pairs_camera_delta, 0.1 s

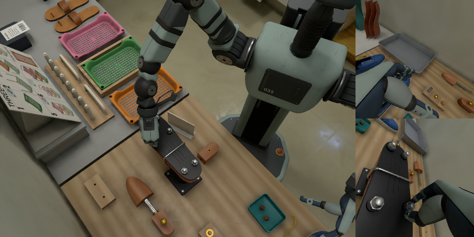R -78 76 992, -1 47 88, 6 88 -47, 6, tips 12 26 104, 13 50 105, 6 38 52, -9 36 47. L 314 244 707, -78 20 59, -13 -98 15, 81, tips 13 10 103, 18 -89 104, 3 -89 105, -11 -90 102. Base. Camera 1093, 0 -48 -88

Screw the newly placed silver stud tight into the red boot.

R: position x=+0 y=-1 z=+2 rotation rx=+0.0 ry=+11.9 rz=+23.1 grip=-6 thumb thumb_x=+4 thumb_y=+12 thumb_z=-4 index index_x=+2 index_y=-13 index_z=-5 middle middle_x=+0 middle_y=+0 middle_z=+0 ring ring_x=+0 ring_y=+0 ring_z=+0 | L: position x=+0 y=+0 z=+0
